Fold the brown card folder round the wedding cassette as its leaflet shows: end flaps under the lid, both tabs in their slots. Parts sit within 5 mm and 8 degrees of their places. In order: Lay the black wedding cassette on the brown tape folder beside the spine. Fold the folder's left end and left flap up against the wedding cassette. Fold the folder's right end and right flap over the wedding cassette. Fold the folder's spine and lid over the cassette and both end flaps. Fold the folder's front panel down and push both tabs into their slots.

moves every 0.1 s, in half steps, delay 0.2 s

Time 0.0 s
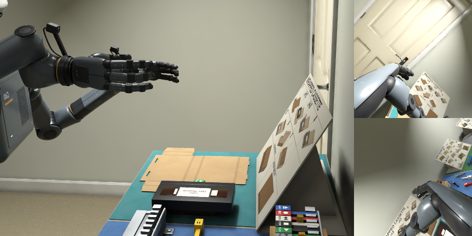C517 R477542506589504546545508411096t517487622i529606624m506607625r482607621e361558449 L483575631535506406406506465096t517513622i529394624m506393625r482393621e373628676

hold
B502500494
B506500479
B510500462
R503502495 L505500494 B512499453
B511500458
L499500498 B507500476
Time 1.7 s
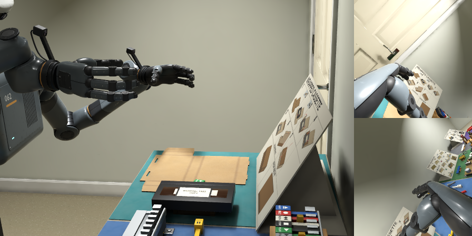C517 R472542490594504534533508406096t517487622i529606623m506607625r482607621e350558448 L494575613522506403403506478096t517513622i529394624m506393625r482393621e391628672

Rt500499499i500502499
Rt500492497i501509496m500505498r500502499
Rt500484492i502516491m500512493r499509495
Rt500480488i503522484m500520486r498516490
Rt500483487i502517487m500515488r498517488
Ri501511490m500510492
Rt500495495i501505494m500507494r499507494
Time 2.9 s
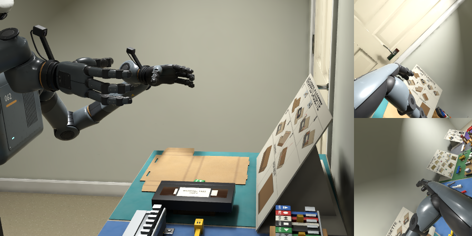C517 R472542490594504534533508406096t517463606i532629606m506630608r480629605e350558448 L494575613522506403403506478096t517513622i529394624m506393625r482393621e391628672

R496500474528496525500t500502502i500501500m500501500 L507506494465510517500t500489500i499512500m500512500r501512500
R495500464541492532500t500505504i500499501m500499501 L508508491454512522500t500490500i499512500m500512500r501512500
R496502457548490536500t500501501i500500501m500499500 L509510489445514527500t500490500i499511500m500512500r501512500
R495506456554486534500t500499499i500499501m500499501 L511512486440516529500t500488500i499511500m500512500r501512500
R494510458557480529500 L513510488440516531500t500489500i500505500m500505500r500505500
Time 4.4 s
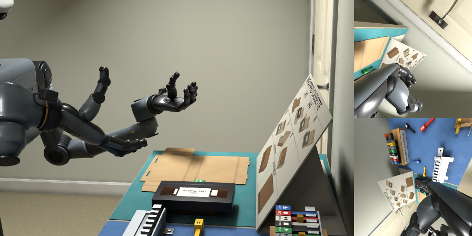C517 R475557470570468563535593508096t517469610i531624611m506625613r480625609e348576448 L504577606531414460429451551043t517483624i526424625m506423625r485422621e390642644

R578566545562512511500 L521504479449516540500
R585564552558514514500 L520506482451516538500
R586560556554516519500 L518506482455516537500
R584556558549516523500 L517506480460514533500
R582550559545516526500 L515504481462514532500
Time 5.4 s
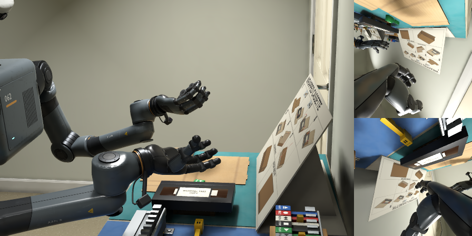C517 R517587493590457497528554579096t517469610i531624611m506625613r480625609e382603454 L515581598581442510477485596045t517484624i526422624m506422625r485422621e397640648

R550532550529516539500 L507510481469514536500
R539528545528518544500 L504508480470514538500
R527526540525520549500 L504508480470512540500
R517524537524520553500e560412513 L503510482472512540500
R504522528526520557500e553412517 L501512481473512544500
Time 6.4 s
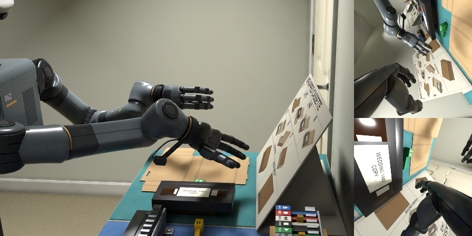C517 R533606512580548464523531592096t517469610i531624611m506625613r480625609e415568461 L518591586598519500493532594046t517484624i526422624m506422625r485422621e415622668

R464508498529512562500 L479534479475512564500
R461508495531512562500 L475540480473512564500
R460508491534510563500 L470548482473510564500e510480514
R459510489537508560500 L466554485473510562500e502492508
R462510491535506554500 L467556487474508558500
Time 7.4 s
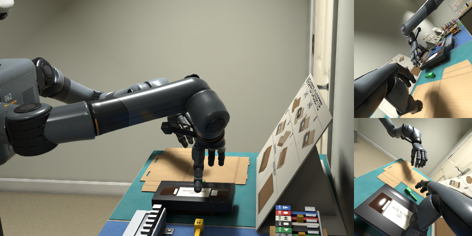C517 R512613511492600501519500598096t517469610i531624611m506625613r480625609e428567473 L504615576532586460463550578046t517484624i526422624m506422625r485422621e420610677

hold
hold
hold
R498502501i500501500m500499501r500499501 L498504501
R496510501t500503505i499495504m500493505r501494505 L489528499
R494520500t500512508i499489508m500488508r501488508 L481552499
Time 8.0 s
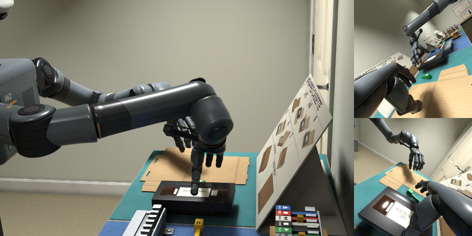C517 R510614511484598507520497598096t517469610i531624611m506625613r480625609e429568474 L501618575524586456459550576046t517484624i526422624m506422625r485422621e420611677

R494532500501502502500t500512508i499487509m500487509r501487509e496506495 L484552501
R496540499t500511505i499488508m500488508r501487508 L492536500
R500536500500500500500i499488506m500488504r501488505 L496520501
R500524500i499487505m500487502r501487502 L494510502
R500514500t500489495i499488503m500488501r501489501 L492508502
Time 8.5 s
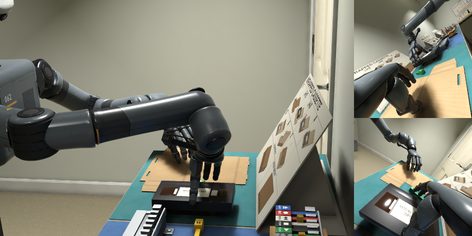C517 R509620511483598507521497598096t517480619i530612620m506612622r482612619e428569473 L498627575524586455459551576045t517484623i526422624m506422625r485422621e416615677

Rt500488494i500503499m500494501r500495500 L492506500t501504501
Rt500499499i500496501m500500501r500499500
Rt499513504i499491502m500499500r500498500 Lt501507501
Rt500524508i499482503m500495500r500496501
Rt500523508i499484503m500493500r500495501 Lt501508501
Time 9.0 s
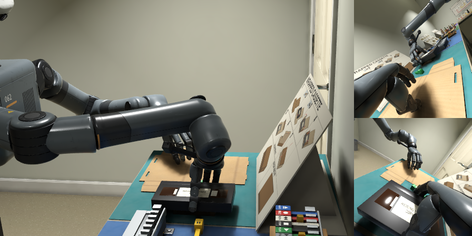C517 R509623511484598507520497598096t517474616i529603624m506599625r483599621e428571473 L497628576524586456459551576041t516480623i526422624m506422625r485422621e414615678

Rt500515506i499488502m500494500 Lt502509501
Rt499513506r500496501
Lt502510500
Lt502510500
Rt499510505i500492502m500496500r500497500 Lt502511500
Rt500503502i500498501m500499500r500499500
Rt500500499i500501500m500501500r500501500 Lt501511501
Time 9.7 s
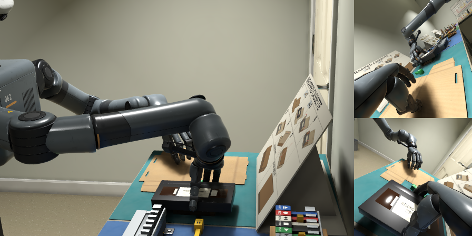C517 R509623511484598507521497598096t517477616i528600625m506599625r483599621e428571473 L497627576524586456459551576043t517482623i526422624m506422625r485422621e414615678

Rt501500498i500501500m500502500r500502500
Rt500500498i500502500m500503500r500503500
Rt500499498m500503500r500503500 Lt501511501
R501502502t500499499i500501500m500503500r500503500 L499510502
Rt500499499 Lt500512500
hold
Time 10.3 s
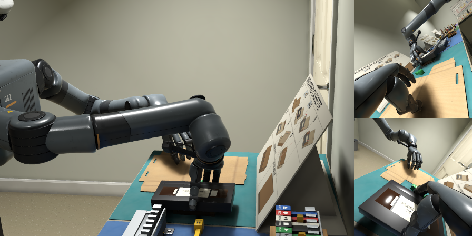C517 R508623511484598507521497598096t517473613i529605624m506602625r482602621e428571473 L497627576524586456459551576044t517483624i526422624m506422625r485422621e414615678

R501502498
R501502496 Lt500513500
R500500494
R500500494 Lt500513500
R500500494
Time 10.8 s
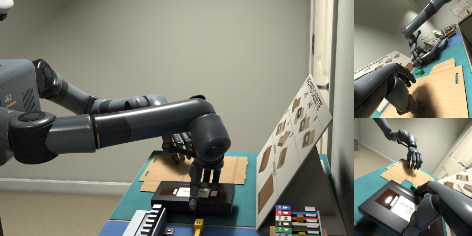C517 R508623510484598507520497598096t517472612i529605624m506604625r482604621e428571473 L497627576524586455459551576044t517483624i526422624m506422625r485422621e414615678

R500500494 L500510500t500514500
Ri500498501
hold
R500500500
hold
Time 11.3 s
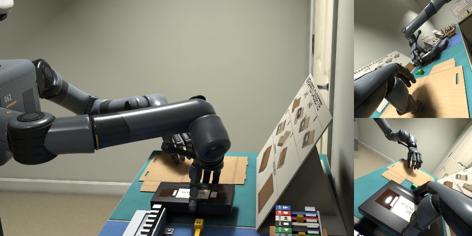C517 R508623509484598507520497598096t517472612i529605624m506604625r482604621e428571473 L497627575524586456459551576045t517484624i526422624m506422625r485422621e414615678

Rt500498501i500498501m500498500r500498500
Rt500503505m500495500r500496500
Rt500509507r500496500
Rt500510505i500501500m500495500r500495500 Lt499514500
Rt499503501i500498501m500499500
Rt500497498i500495501
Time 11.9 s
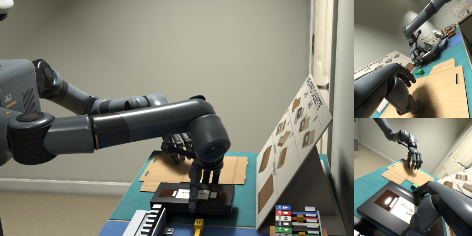C517 R508623509484598507520497598096t517475617i529602625m506600625r483600621e427571473 L497627575524586456459551576045t517484624i526422624m506422625r485422621e414615678

Rt500497499i499490502m500497500r500499500
Rt500501500i500494501r500499500
Rt500504502i500498500
Ri500501499
Ri500500499r500499500
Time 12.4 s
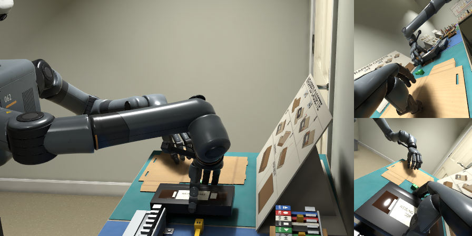C517 R508623509484598507520496598096t517474616i528597626m506597625r483597621e427571473 L497627575524586456459551576045t517484624i526422624m506422625r485422621e415615677

hold
R501502504 L499510504
hold
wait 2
Rt500502501 L501498502
Rt500499500i500501500 L501486502
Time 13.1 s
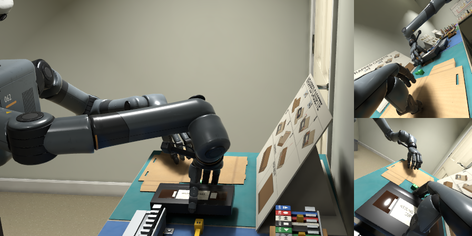C517 R508623509484598507520496598096t517475616i528598626m506596625r483596621e427571473 L497627576524586456459551576046t517485624i526422624m506422625r485422621e414615678

Rm500501500r500501500 L502478501501500502500
R501502498t500498499i500502499m500502500r500502500 L506474498502498501500t500499500
Rt500497498i500502499m500503500r500503500 L517476493506490507500t501490500
Rt500496496i500503499m500504500r500504500 L530480489508480512500t501488500
Rt500494493i502519491m500513498r499513498 L538488488510474518500
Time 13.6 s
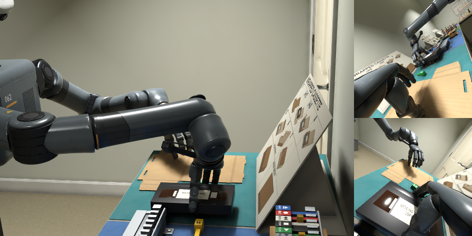C517 R508623509483598507520497598096t517474616i528600625m506597625r483597621e427571473 L497623576524587457458549576058t516497624i526422624m506422625r485422621e416613678

Rt501492491i503526484m500522491r498523490 L542494487512470519500
Rt501493492i503522486m500523488r498519491 L544496487514470519500t500498500
Rt500496497m500516490 L544494487513470517500
Rr499507495 L542494487513470517500
Ri500501500 L542494487514470519500
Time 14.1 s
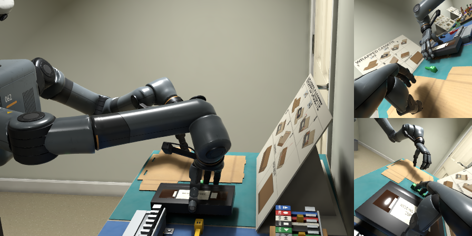C517 R508623509483598507520497598096t517465608i531622613m506621616r481620613e427571473 L508620573517595472432531567046t517485624i526422624m506422625r485422621e427613668

R499500496t500501500 L544496487512470519500
R498500492t500502501 L544496487512472517500
R497500490t500503502 L543496489513472517500
R497500490t500504503 L543496489514470519500
R497500490 L544496487512470519500
